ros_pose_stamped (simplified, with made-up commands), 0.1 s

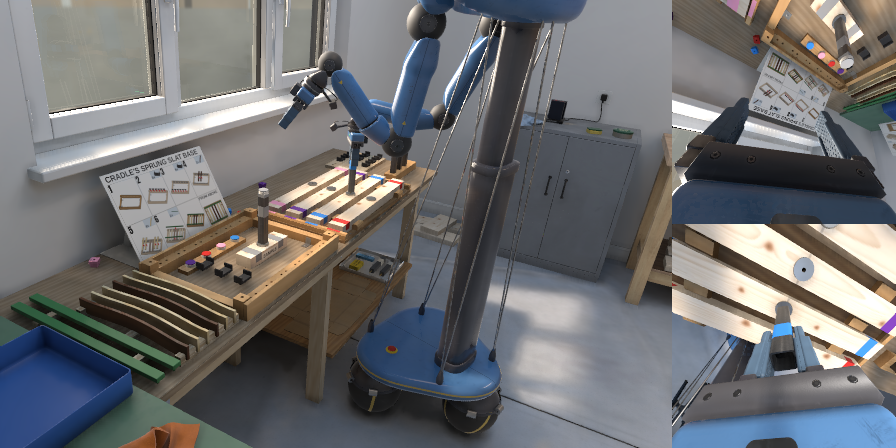R 430 70 177, 0 0 -100, 78 -63 0, 30. L 386 475 401, 44 38 -82, -65 76 0, 94. Base. Camera -824 1576 790, 60 -68 -41, -73 -68 7
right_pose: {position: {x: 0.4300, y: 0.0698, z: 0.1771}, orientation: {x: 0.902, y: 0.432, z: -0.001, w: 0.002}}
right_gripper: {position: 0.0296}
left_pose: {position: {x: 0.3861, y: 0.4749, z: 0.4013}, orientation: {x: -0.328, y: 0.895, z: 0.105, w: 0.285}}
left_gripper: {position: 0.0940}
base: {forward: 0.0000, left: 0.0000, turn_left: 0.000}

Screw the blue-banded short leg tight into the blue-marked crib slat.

right_pose: {position: {x: 0.4303, y: 0.0699, z: 0.1770}, orientation: {x: 0.905, y: 0.426, z: -0.002, w: 0.002}}
right_gripper: {position: 0.0427}
left_pose: {position: {x: 0.3862, y: 0.4752, z: 0.4011}, orientation: {x: -0.328, y: 0.895, z: 0.105, w: 0.285}}
base: {forward: 0.0001, left: -0.0002, turn_left: 0.000}
